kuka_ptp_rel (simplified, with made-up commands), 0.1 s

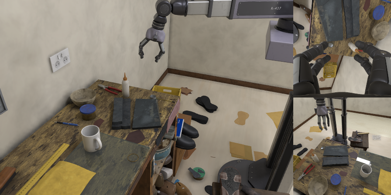R joints -26 78 78 -1 -76 7, 679 298 316, 23 9 -97, 92 31 24, 58, tips 18 -38 147, 18 37 147, -18 37 147, -18 -37 147. Torso joints 949. Camera 244 1402 822, 32 -78 -54, -93 -38 0

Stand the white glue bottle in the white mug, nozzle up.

PTP_REL {A1 1.10, A2 4.3, A3 4.3, A4 0.19, A5 0.66, A6 -9.52}
GRIP(59.1)
SET_torso({t1 1.3})
